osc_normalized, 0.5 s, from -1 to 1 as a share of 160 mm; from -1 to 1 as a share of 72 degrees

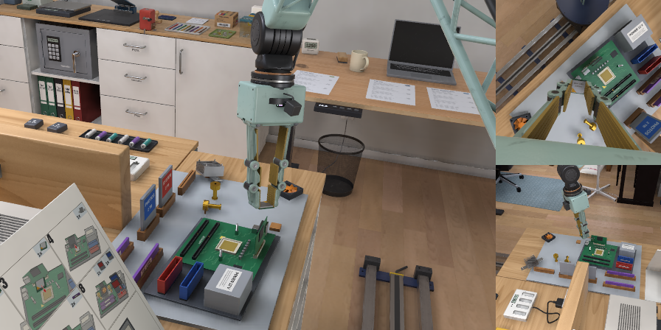R 455 -596 110, -6 20 -98, 78 62 8, 31. Base. Camera 290 388 682, 18 -87 -45, -97 -24 7

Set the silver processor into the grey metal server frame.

[0.228, 0.451, -0.004, -0.093, -0.077, 0.430, 0.68, 0.000, 0.000, 0.000]
